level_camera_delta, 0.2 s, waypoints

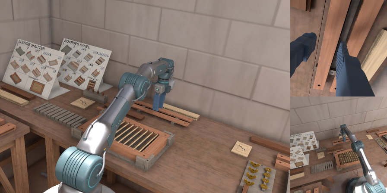R 156 699 1410, 0 100 0, 50 0 86, 44. Base. Camera 761, 4 42 91, 99 -10 0

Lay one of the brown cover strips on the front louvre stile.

R498532501500500500500 B500500500
